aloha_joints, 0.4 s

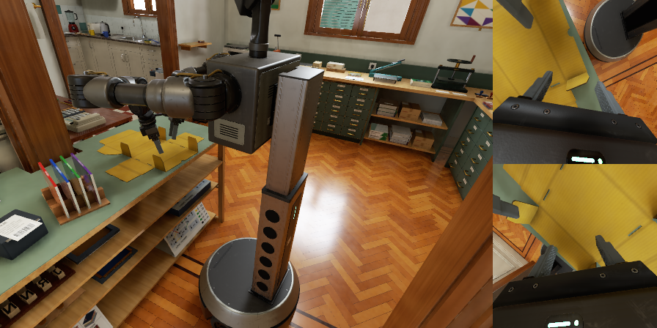R joints 86 19 -102 90 -58 4 108, 535 -52 903, -2 35 -94, 79 -57 -23, 76. L joints 87 21 -99 101 -70 5 42, 475 94 921, -12 -20 -97, -80 60 -2, 81. Torso joints 776. Base. Camera -362 818 1479, 40 -76 -52, -87 -49 5
[1.526, 0.375, -1.732, 1.755, -1.228, 0.090, 0.734, 0.74, 1.498, 0.329, -1.783, 1.566, -1.007, 0.068, 1.888, 0.69, 0.776, 0.000, 0.000, 0.000]

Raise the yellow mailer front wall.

[1.643, 0.280, -1.890, 1.747, -1.233, 0.127, 1.307, 0.80, 1.508, 0.098, -1.934, 1.254, -0.920, 0.166, 1.361, 0.98, 0.773, 0.000, 0.000, 0.000]
